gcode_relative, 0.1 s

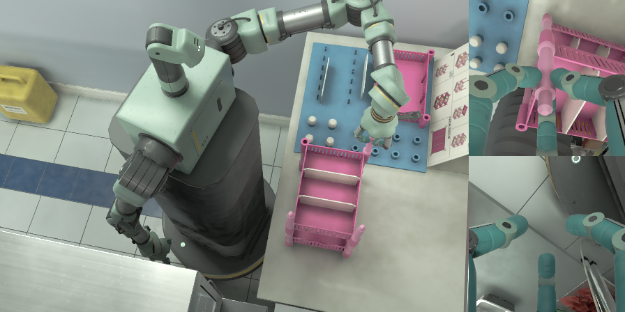R -71 -290 479, -3 7 -100, 89 46 0, 40, tips 0 -28 147, 24 14 147, -24 14 147. L 497 193 1172, 1 1 -100, 89 -46 0, 11, tips 0 12 144, 12 -7 144, -12 -7 144. Base. Camera 525 -447 2428, -25 31 -92, 88 47 -8

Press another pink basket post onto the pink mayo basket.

T1 G91 G1 X0.0 Y0.0 Z0.0 A0.0 B0.0 C0.0 S40.1
T2 G91 G1 X-0.2 Y-0.3 Z-2.5 A0.2 B0.1 C0.0 S25.6
